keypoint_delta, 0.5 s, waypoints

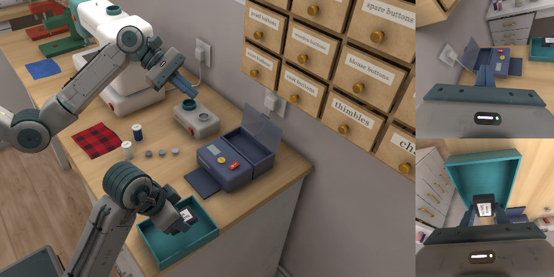R -69 661 435, 37 90 25, -55 0 83, 44. L -42 524 736, 76 52 -39, -61 37 -70, 0. Camera 729, 0 68 73, 100 0 0

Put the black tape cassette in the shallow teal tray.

R497521501492503506503503490 L500500500497502496503499503
